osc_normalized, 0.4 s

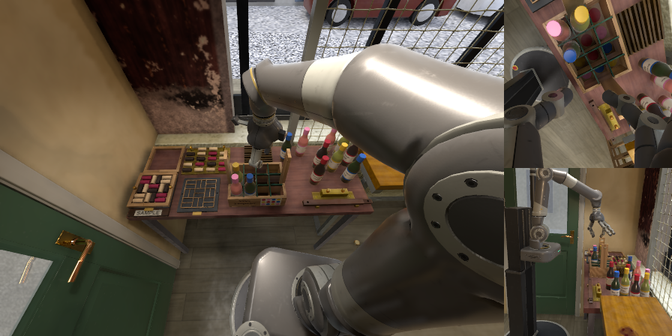R 433 208 1170, 10 -3 -99, 95 -29 11, 42, tips 0 -34 176, 30 124 158, 0 31 178, -30 122 159. Base. Camera 12 171 1664, 59 11 -80, 18 -98 0

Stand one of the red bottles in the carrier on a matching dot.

[0.264, -0.523, -0.049, -0.002, -0.009, 0.280, 0.44, 0.000, 0.000, 0.000, 0.000, -0.012, 0.006, 0.000, 0.000, 0.000, 0.000, 0.000, 0.000, 0.000, 0.000, 0.000]
